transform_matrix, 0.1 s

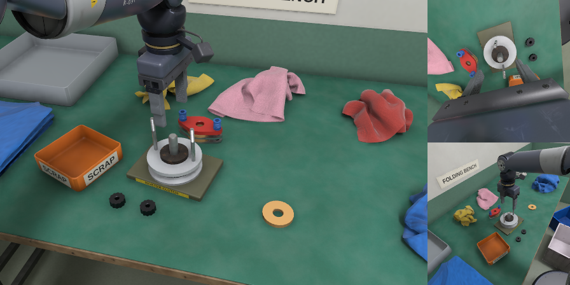R 573 -83 160, 0 -1 -100, -99 13 0, 74. Camera 37 -313 559, 74 21 -64, 27 -96 0
matrix: -0.134 -0.991 0.001 0.573 -0.991 0.134 -0.007 -0.083 0.007 -0.002 -1.000 0.160; gripper: 0.074

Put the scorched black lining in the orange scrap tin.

matrix: -0.134 -0.991 -0.003 0.569 -0.991 0.134 -0.005 -0.082 0.005 0.002 -1.000 0.151
